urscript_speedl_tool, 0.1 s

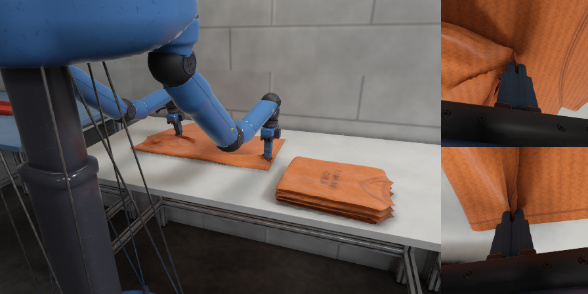R 181 564 1210, -4 99 -9, 37 10 92, 4. L -231 562 1518, 8 97 23, 36 -24 90, 2. Base. Camera 599, -1 40 92, 100 3 0

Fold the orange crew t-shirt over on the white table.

speedl(in_tool([0.002, 0.013, 0.011, 0.00, 0.00, 0.00]), a=5) # right
rq_move(189) # right
speedl(in_tool([-0.003, 0.008, 0.009, 0.00, 0.00, 0.00]), a=5) # left
rq_move(189) # left
set_base([0.000, 0.000, 0.00])
